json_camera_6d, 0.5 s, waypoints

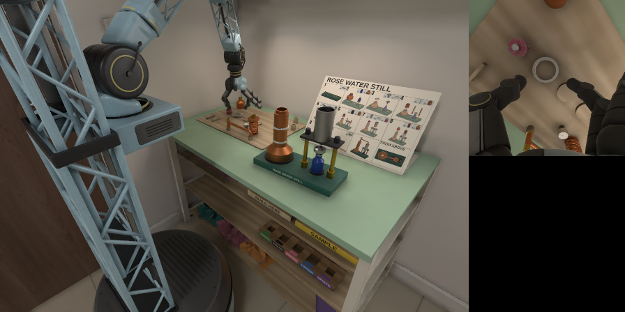R 17 -279 1349, 6 76 65, 100 -1 -8, 70, tips 0 -48 176, 30 123 158, 0 45 178, -30 123 158. Base. Camera 1285, -5 -85 -52
{"arm": {"position": [0.017, -0.279, 1.349], "rotation": [0.055, -0.653, 0.755, 0.997, -0.009, -0.081], "gripper": 0.070, "thumb": [0.000, -0.048, 0.176], "index": [0.030, 0.123, 0.158], "middle": [0.000, 0.045, 0.178], "ring": [-0.030, 0.123, 0.158]}, "base": [0.000, 0.000, 0.000]}

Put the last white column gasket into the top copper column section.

{"arm": {"position": [0.015, -0.276, 1.360], "rotation": [0.056, -0.658, 0.751, 0.997, -0.010, -0.083], "gripper": 0.070, "thumb": [0.000, -0.048, 0.176], "index": [0.030, 0.126, 0.156], "middle": [0.000, 0.045, 0.178], "ring": [-0.030, 0.125, 0.157]}, "base": [0.000, 0.000, 0.000]}
